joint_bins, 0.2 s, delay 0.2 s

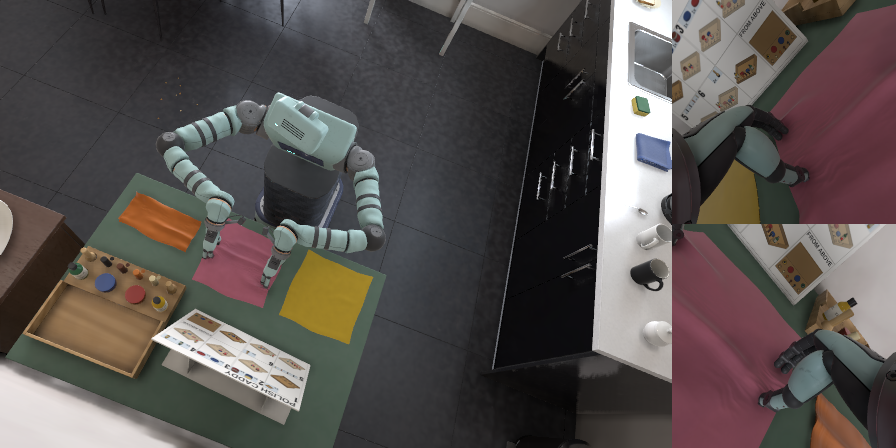R joints 109 62 -69 105 89 -94 99, 655 -125 812, 2 0 -100, 100 0 2, 36, tips 12 4 104, 18 52 106, 4 53 105. L joints 111 56 -70 103 90 -98 104, 653 86 813, 2 0 -100, -100 0 -2, 54, tips 12 -5 104, 18 -72 105, 3 -72 105. Torso joints 49. Base. Camera 1072 216 2214, -45 1 -89, -35 92 19

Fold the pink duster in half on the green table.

128 127 128 125 128 129 126 78 128 128 128 128 125 128 128 126 128 127 128 128 126 127 129 126 119 128 128 128 128 128 128 128 128 128 128 128 128 128
